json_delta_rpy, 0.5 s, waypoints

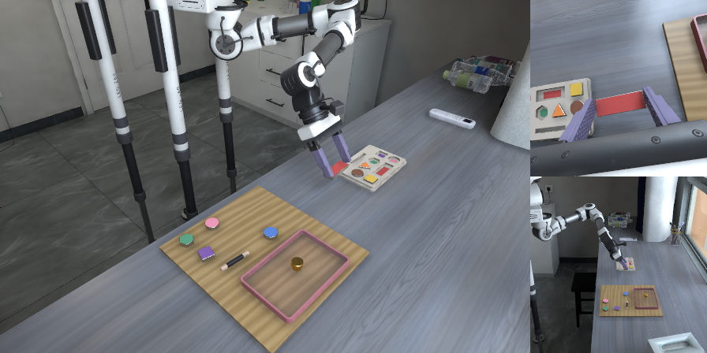R 697 -297 868, 55 -15 -82, -28 -96 -1, 71. Base. Camera 838 -1024 1362, -34 73 -59, 91 42 0

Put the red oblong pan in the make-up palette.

{"arm": {"position": {"x": 65.7, "y": 101.0, "z": -15.6}, "rotation": {"roll": 0.1, "pitch": -0.3, "yaw": -2.5}, "grip": 0.59}, "base": {"forward": -0.2, "left": 0.2, "turn_left": 0.0}}
